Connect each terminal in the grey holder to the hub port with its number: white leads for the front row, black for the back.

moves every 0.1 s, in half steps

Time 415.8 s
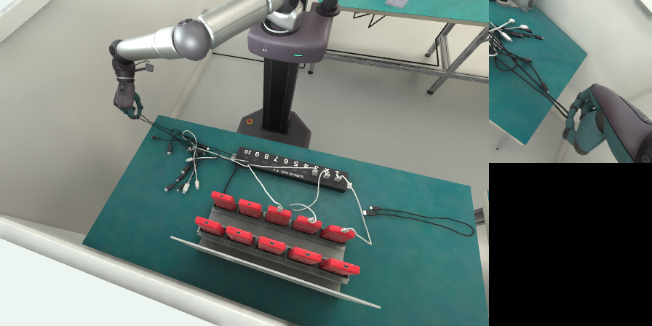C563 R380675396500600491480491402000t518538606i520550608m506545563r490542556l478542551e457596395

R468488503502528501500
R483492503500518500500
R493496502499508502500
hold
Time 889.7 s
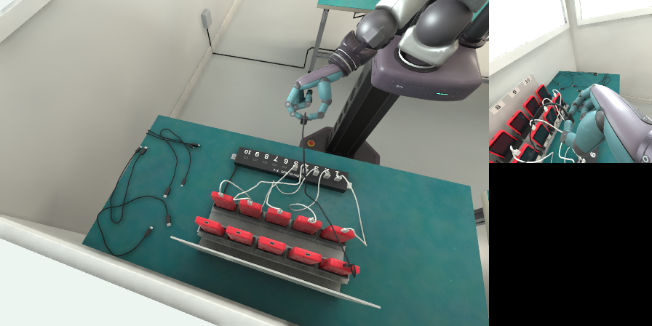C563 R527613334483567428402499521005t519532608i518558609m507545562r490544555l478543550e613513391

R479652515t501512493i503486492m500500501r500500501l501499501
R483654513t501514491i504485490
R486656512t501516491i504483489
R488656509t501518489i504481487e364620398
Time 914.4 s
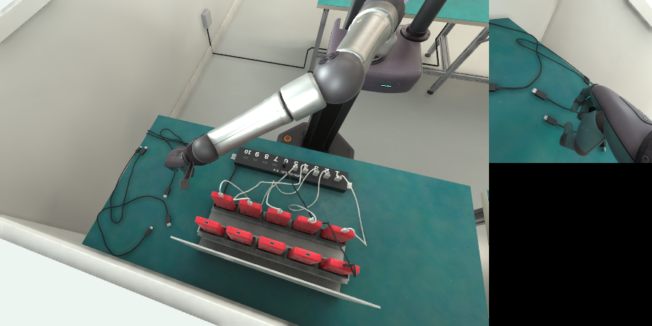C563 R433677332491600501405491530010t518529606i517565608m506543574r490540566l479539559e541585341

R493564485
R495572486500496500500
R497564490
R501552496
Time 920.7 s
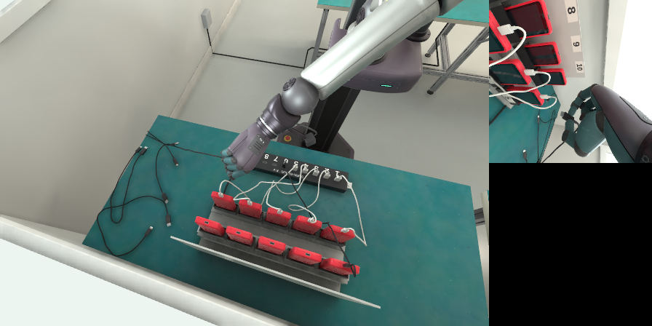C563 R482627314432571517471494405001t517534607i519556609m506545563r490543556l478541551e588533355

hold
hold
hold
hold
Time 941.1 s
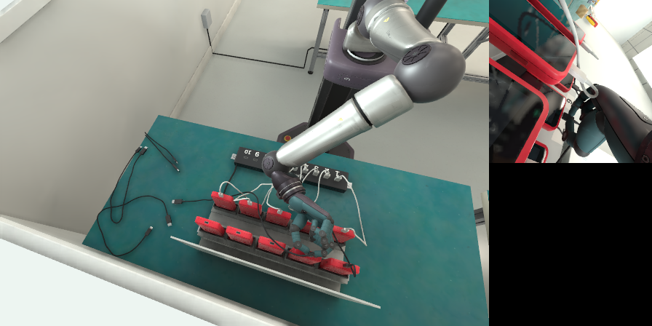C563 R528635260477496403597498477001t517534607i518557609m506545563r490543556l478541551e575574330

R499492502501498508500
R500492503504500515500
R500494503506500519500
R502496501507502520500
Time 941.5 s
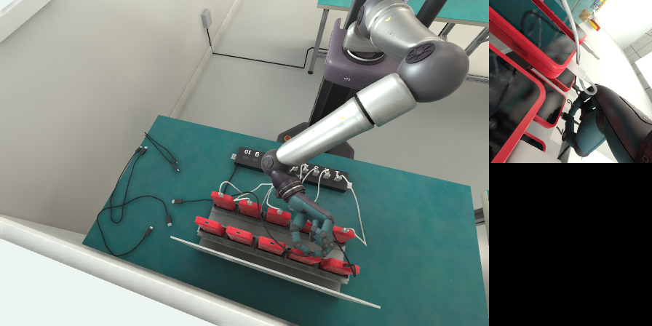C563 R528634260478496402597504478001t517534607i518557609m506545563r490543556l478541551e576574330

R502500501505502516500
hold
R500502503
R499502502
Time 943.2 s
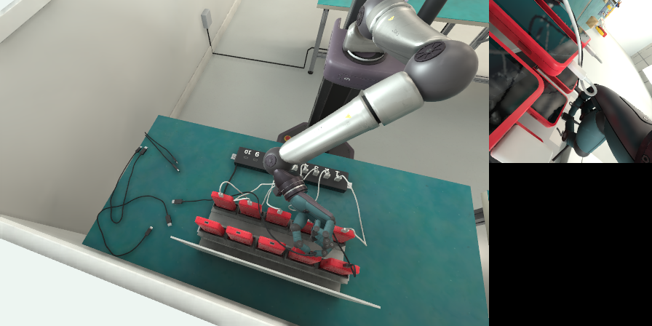C563 R528635260478497403597512477001t517534607i518557609m506545563r490543556l478541551e579573330

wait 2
Rt502518488
R499498504
R499496504
R499494504
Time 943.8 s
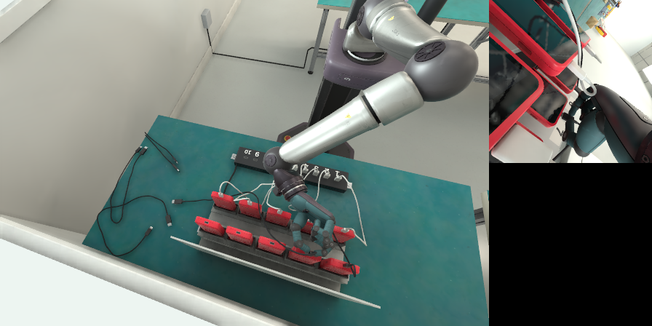C563 R528635260478497403597512477001t517534607i518557610m506545563r490543556l478541551e579573330

hold
R500494503
hold
hold
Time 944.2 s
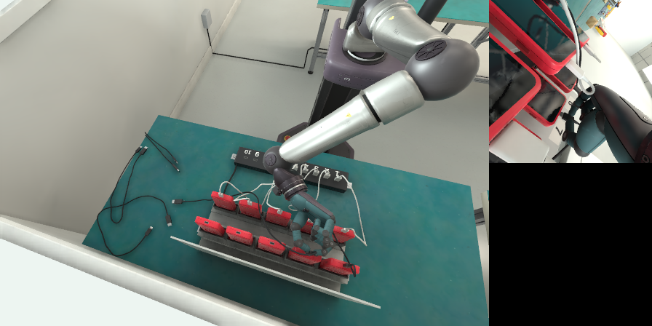C563 R528635260478497403597512477001t517534607i518557609m506545563r490543556l478541551e579573330

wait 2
R499502502
hold
R499504502
hold
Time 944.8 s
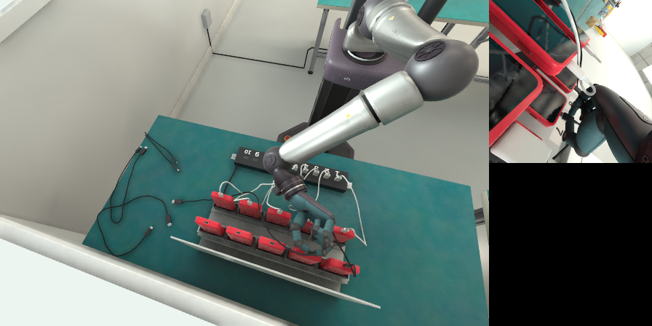C563 R528635260478497403597512478001t517534607i518557610m506545563r490543556l478541551e579573330

R500502503
hold
hold
hold
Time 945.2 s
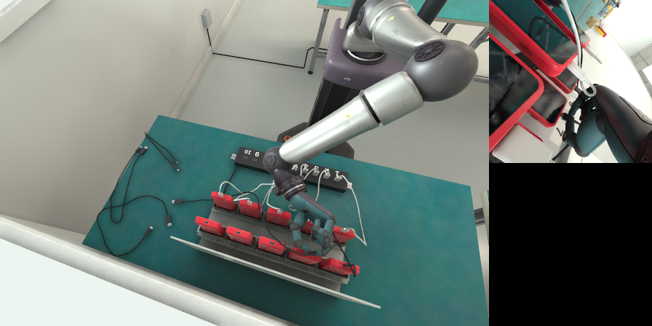C563 R528635260478497403597512478001t516534607i518557610m506545563r490543556l478541551e579573330

R499498502
R499496502
R499494504
hold
hold
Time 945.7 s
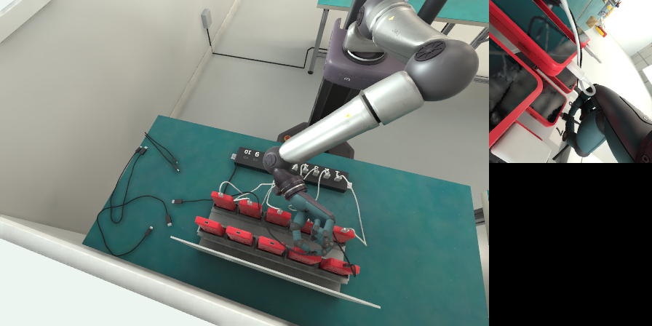C563 R528635260478497403597512477001t517534607i518557610m506545563r490543556l478541551e579573330

hold
R500500503
R499502502
hold
R498502503
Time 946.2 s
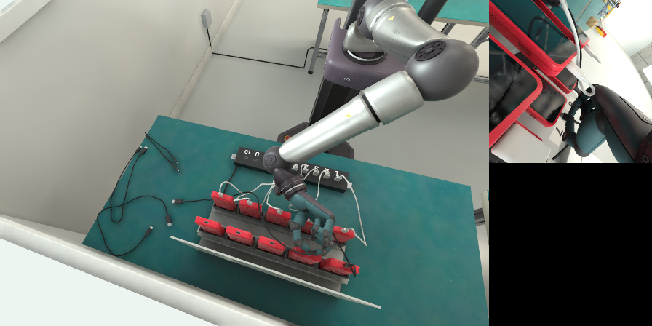C563 R528635260478497403597512478001t516534607i518557610m506545563r490543556l478541551e579573330

hold
hold
hold
hold
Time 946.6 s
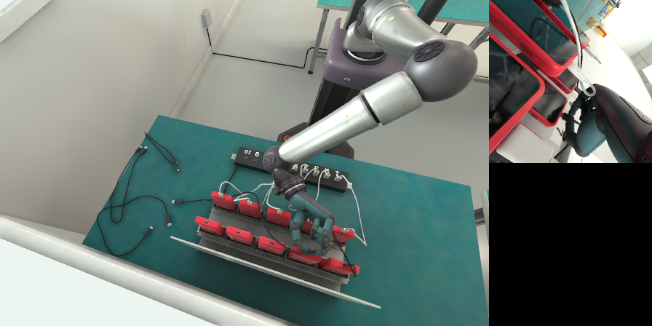C563 R528635261478497403597512477001t517534607i518557610m506545563r490543556l478541551e578573330

hold
R502500501
hold
R502500501498498499500
R502500501498498496500
R500500503497500490500
R498500503495500486500
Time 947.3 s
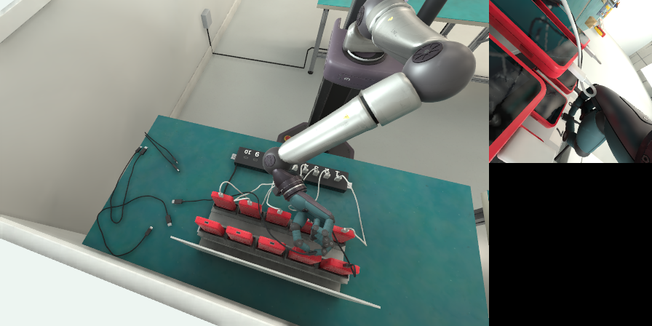C563 R528635260478497402597510478001t516534607i518557610m506545563r490543556l478541551e578574330

R498500503495500484500
R495500504494500481500
R495500504494500481500
R495502504494500481500
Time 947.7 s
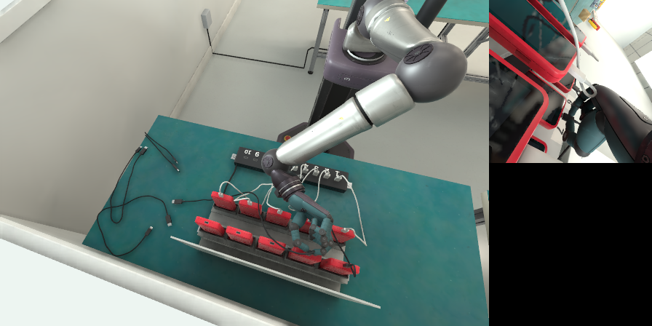C563 R528635261478496403597501478001t516534607i518557610m506545563r490543556l478541551e575574331

R496502505495498484500
hold
hold
R499502502500500500500
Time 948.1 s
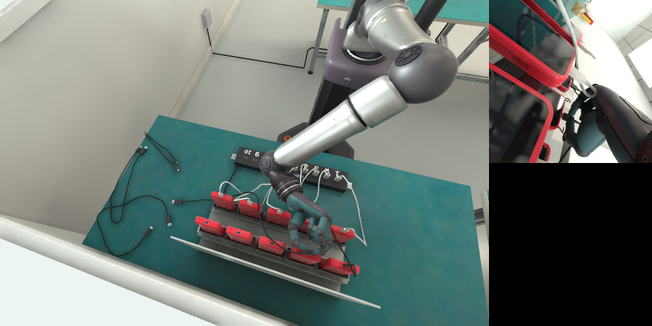C563 R527635261478495403597493479001t516534607i518557610m506545563r490543556l478541551e572575331

hold
hold
hold
R501504506496500502500
R500504507490498503500
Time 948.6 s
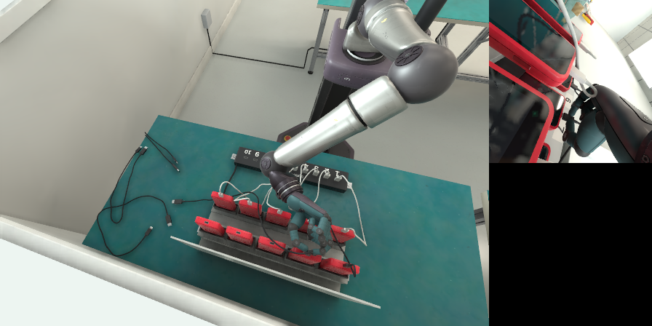C563 R527635261478495403597494478001t516534607i518557610m506545563r490543556l478541551e572575331

R498504509491490498500
R495502506494484491500
R495502504502486487500
R494502501509494487500
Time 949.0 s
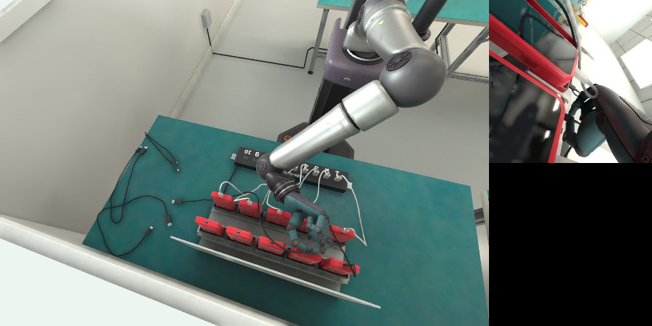C563 R527635261483492402598491484001t516534607i518557610m506545563r490543556l478541551e569577331

R498502499514508491500
R501502498518520496500
R503502500518526503500
R504502501516524509500
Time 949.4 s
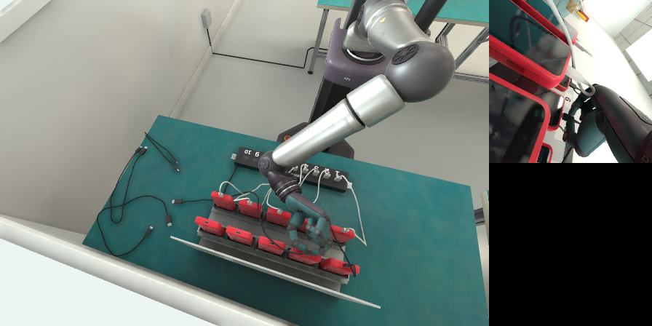C563 R527635261477500403597489477001t516534607i518557610m506545563r490543556l478541551e572574331

R503504502512510514500
R503504502505496516500
R500504503500482517500
R501504506492474514500
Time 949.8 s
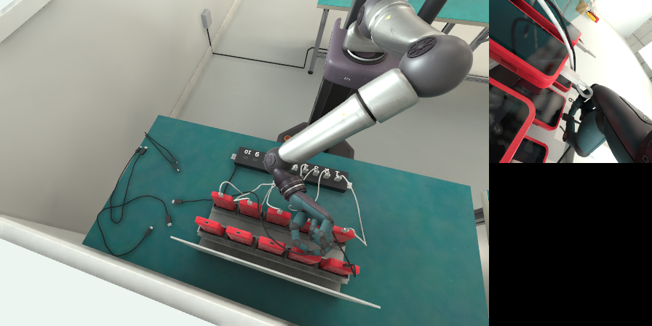C563 R527636260475502403597497475001t516534607i518557610m506545563r490543556l478541551e575572331

R500506507487476511500
R498506509484484505500
R498506509482498497500
R498504506486510492500
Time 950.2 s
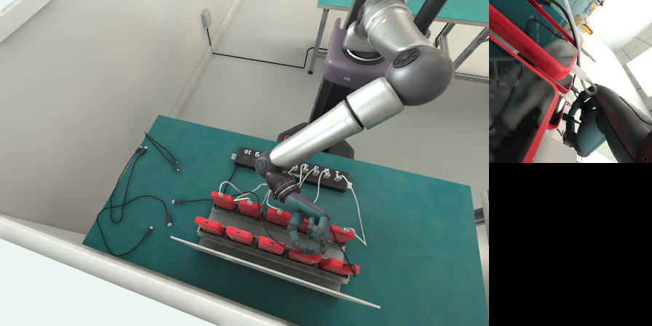C563 R528636261485494401599499485001t516534607i518557610m506545563r490543556l478541551e571576331

R498504503497514488500
R499502502507512490500
R499502502510506493500
hold
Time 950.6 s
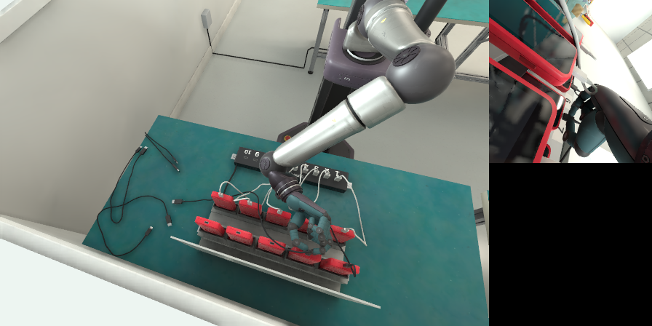C563 R527636261479495402598494479001t516534607i518557610m506545563r490543556l478541551e572575331

hold
hold
hold
R499504504494500498500
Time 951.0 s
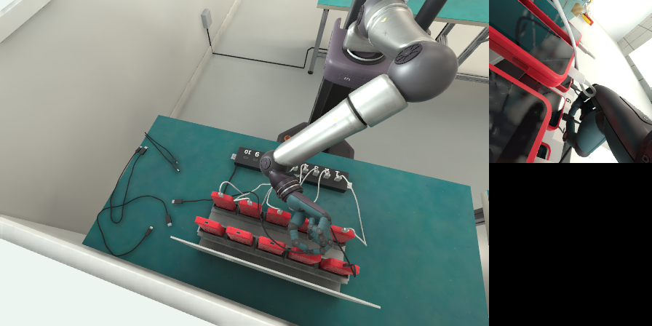C563 R527636261478497402597494479001t516534607i518557610m506545563r490543556l478541551e572574331

R498504506486498495500
R495506506487492488500
R495504506492484484500
R495504504503486482500
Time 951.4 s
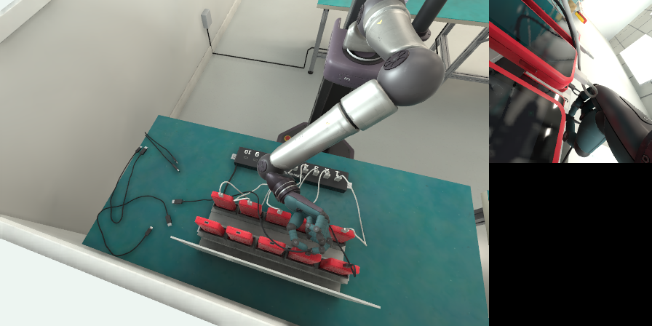C563 R527636261482492402598487483001t516534607i518557610m506545563r490543556l478541551e569577331

R496504502509494484500
R498504499517508490500e517484500
R500502497521520495500
R502502497522524504500t504517489i505480483
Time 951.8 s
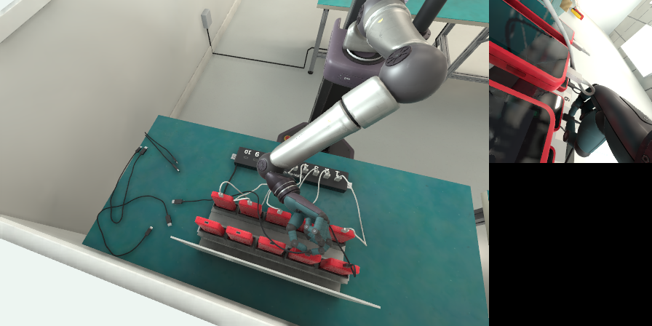C563 R527636261479501402596483479001t515535606i518557610m506545563r490543556l478541551e569575331

R503504500519522511500
R503504502513510517500
R503506502506498519500
R502506504497484518500
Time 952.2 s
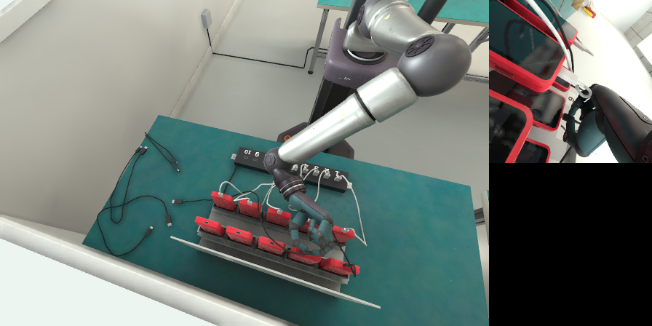C563 R527636260474505404596492474001t515534606i518557610m506545563r490543556l478541551e575571331

R501506506491476516500
R500508507484476511500
R498508509482482504500
R498508509482498497500
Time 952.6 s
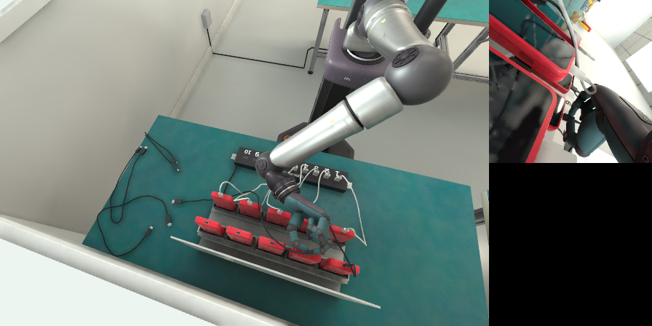C563 R527636261485496401599496485001t515534606i518557610m506545563r490543556l478541551e571576331

R498506506486510489500
R498506503497514488500
R497504500508512489500
R499504502512506494500
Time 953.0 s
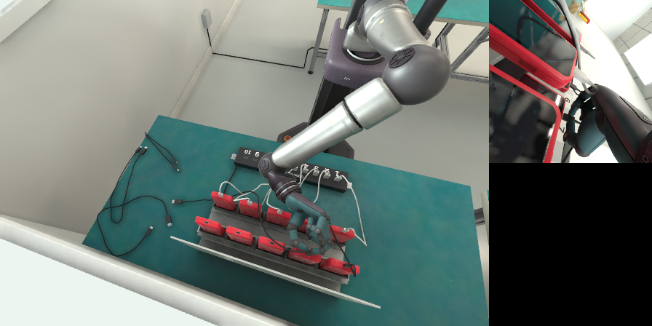C563 R527636261479495402597490479001t515534606i518557610m506545563r490543556l478541551e570576331

hold
hold
hold
hold
R499506504498498499500
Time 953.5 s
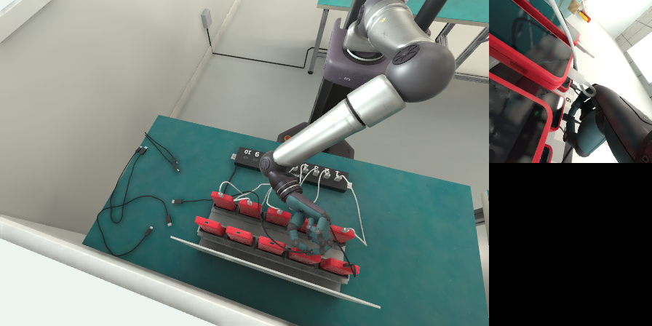C563 R527636261478498402597490479001t515534606i518557610m506545563r490543556l478541551e571574331

R499506504496494499500
R496506505496486495500
R495506504500480490500
R493506502505484486500
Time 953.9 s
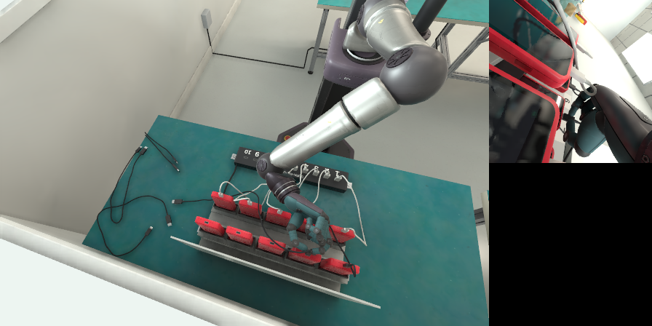C563 R527636261483497401598488484001t515534606i518557610m506545563r490543556l478541551e569576331

R494506501511494486500
R498506499516508492500
R501504498520520497500
R503504500519524504500
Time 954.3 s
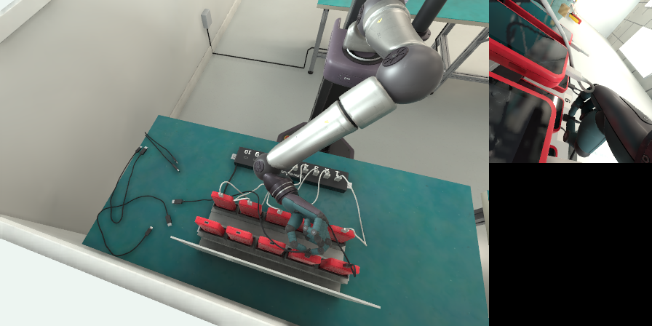C563 R527636260483504401597483483001t515534606i518557609m506545563r490543556l478541551e569575332

R503504500517522510500
R503504500511510516500
R502506501505496516500
R500506503498484516500
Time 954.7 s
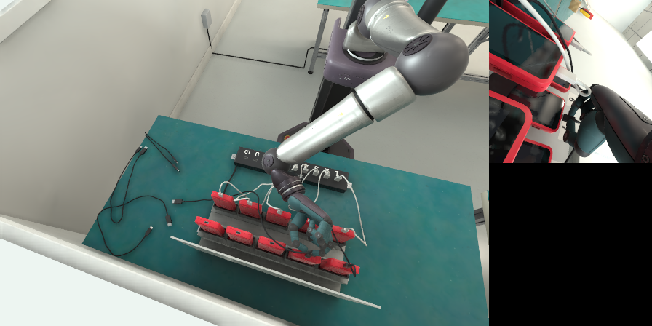C563 R527636260476509403596490475001t515534606i518557609m506545563r490543556l478541551e574571332

R499506504491474513500
R500508507486476509500
R498508509482484504500
R500508507482498497500
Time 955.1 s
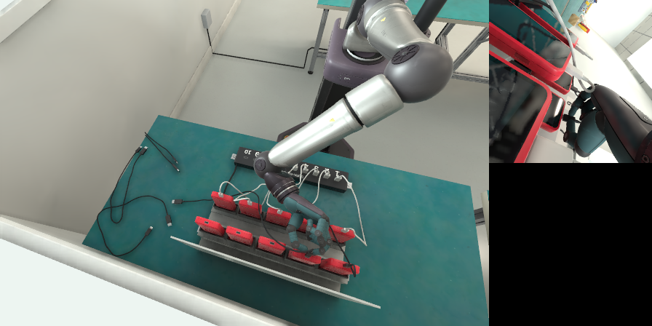C563 R527636260486502401599495486001t515534606i518557610m506545563r490543556l478541551e570575331

R498506506487512491500
R499504502498514489500
R499504502509510492500
R498504499512506494500
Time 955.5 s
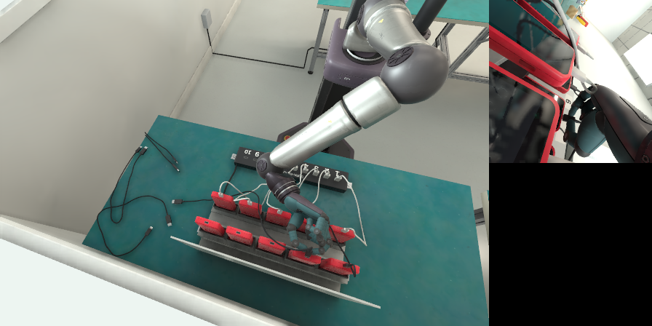C563 R527636261482499402598490482001t515534606i518557609m506545563r490543556l478541551e570575331

Rt506518489i505480484
hold
hold
hold
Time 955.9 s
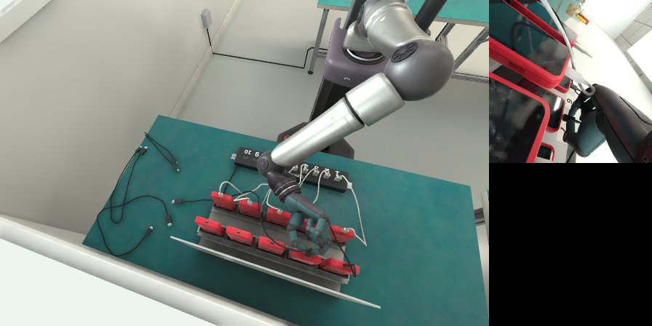C563 R527636261481503402597489480001t516534606i518557610m506545563r490543556l478541551e570574331

R499504502507498498500
R500502500512498497500
R500502497519498494500
R500500497524498495500
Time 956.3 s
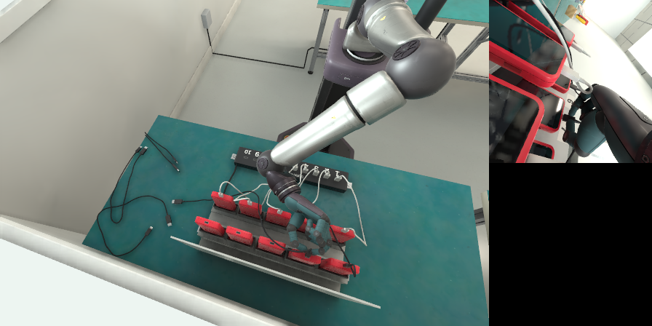C563 R527636260482508402597488481001t516534606i518557610m506545563r490543556l478541551e571573332

R498500496524500495500
R500502497522500494500
R500502497519496494500
R498504499518494496500
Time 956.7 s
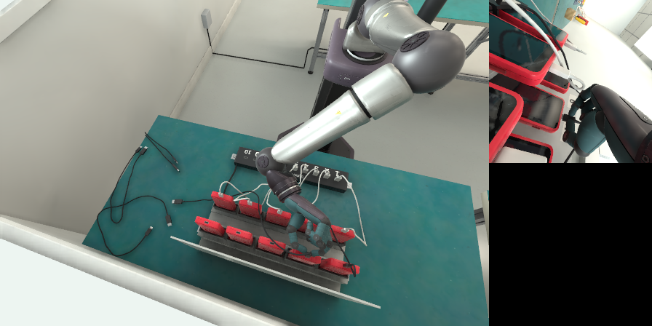C563 R527636260482519403597488480001t516534606i518557609m506545563r490543556l478541551e572570332

R500504500511500498500
R500506500506508499500
hold
R500508503500502500500
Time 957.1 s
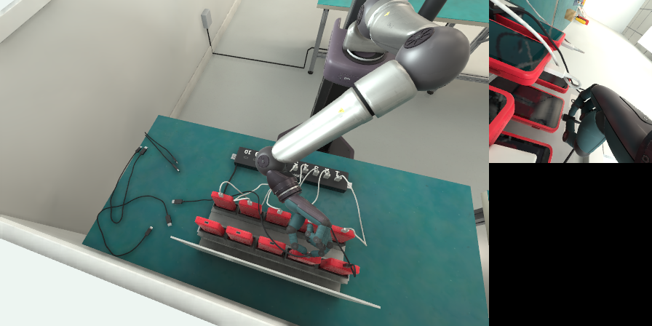C563 R527637260481523405597488478001t516534606i518557609m506545563r490543556l478541551e573569333

hold
hold
R500506503500498500500
hold
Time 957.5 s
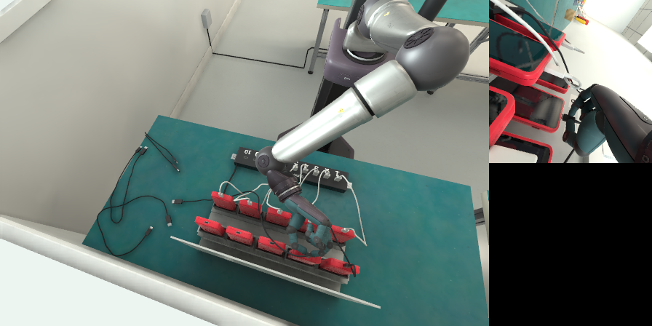C563 R527637260482523404597488479001t516534606i518557609m506545563r490543556l478541551e573569333

hold
hold
R499506502500500497500
R499506502499498494500
R496506502498492489500
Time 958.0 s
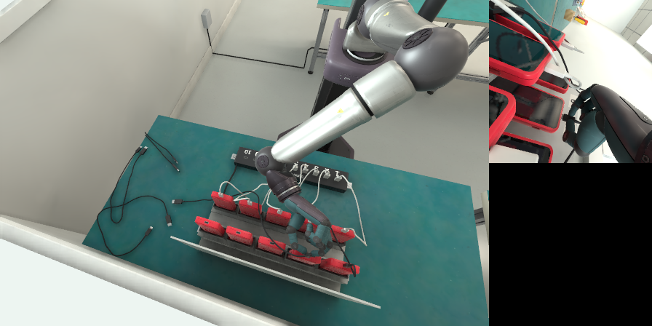C563 R527637260483523404597487479001t516534606i518557609m506545563r490543556l478541551e572569333

R496506502501484486500
R494506501505486484500
R497506500509494487500
R498504499513508492500
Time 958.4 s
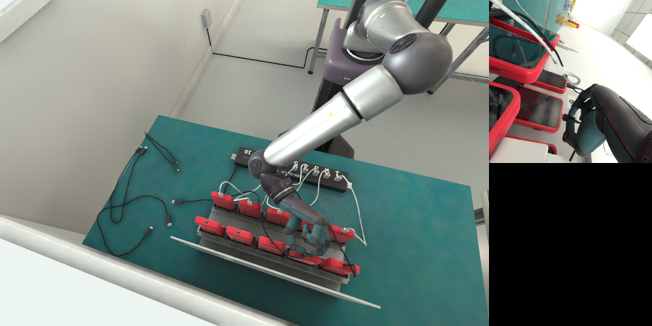C563 R526637259491525404597480485001t516534606i518557609m506545563r490543556l478541551e568571333

R501504498517520497500e537480500
R504506498519524504500
R504506498516522509500
R504506501511510513500
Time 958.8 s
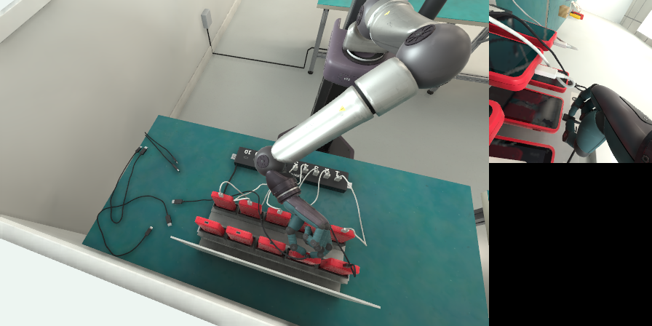C563 R526637259481533407595482474001t516534607i518557609m506545563r490543556l478541551e574567333

R503506502504498515500
R502508504498484513500
R501508506492474511500
R500508507487476508500
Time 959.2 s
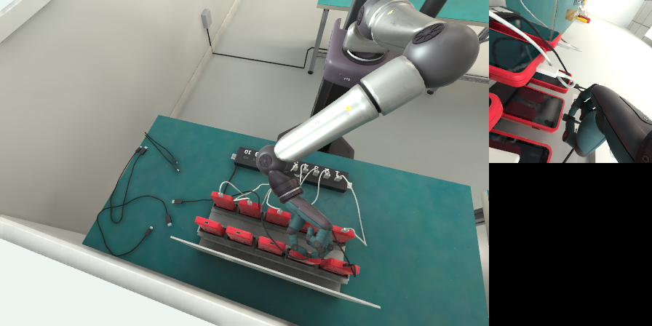C563 R527637259483532407597488478001t516534606i518557609m506545563r490543556l478541551e575568333

R500508507485484504500
R501508506487500498500
R499508504490512493500
R500506503499514492500
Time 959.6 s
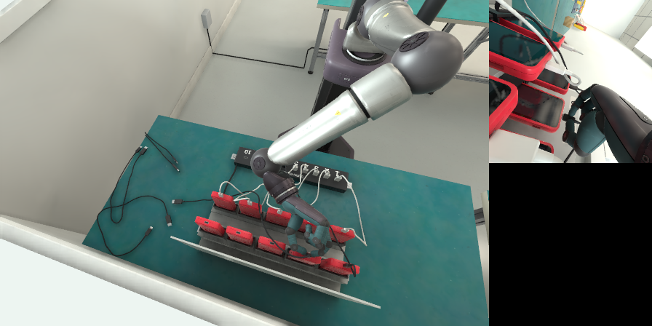C563 R527637259487525404598487483001t516534607i518557609m506545563r490543556l478541551e572570332

R499506502506510492500
R500506500509504494500
hold
hold
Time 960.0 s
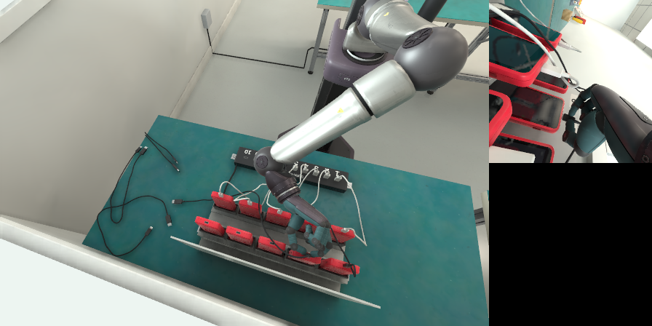C563 R526637259484528405597484479001t516534607i518557609m506545563r490543556l478541551e573569333

hold
hold
R502508504492500507500
R504508505485500514500
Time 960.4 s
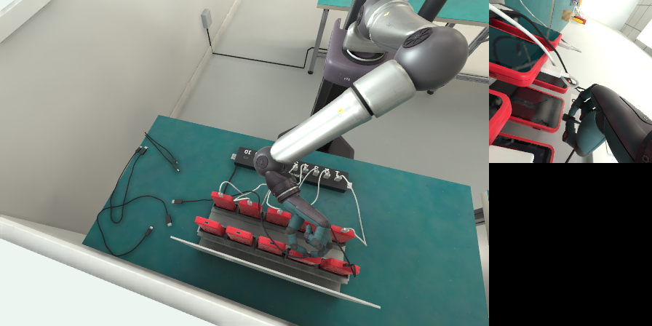C563 R526637259484527405597485479001t516534607i518557609m506545563r490543556l478541551e573569333

R501508506484492508500
R498508506491486498500
R496506502500486490500
R497506500509494487500
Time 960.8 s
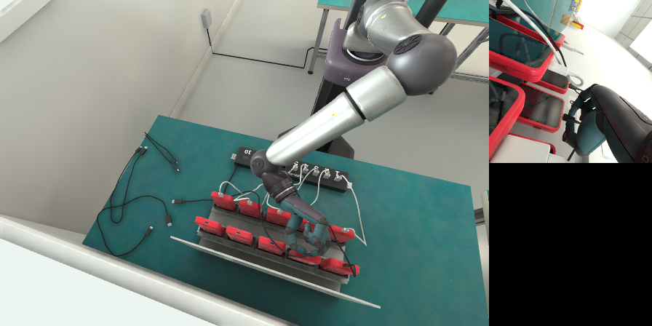C563 R526637260489522403598485485001t516534606i518557609m506545563r490543556l478541551e570571332

R498506499516508492500
R502506497520520497500
R504506498519524504500
R504508498517522510500
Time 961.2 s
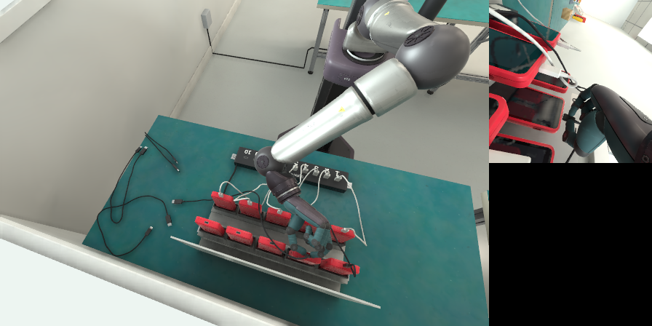C563 R526637259481530407596485476001t516534606i518557609m506545563r490543556l478541551e573568333

R504508501511510516500
R503510502505496516500
R502510504498482516500
R501510506491474513500
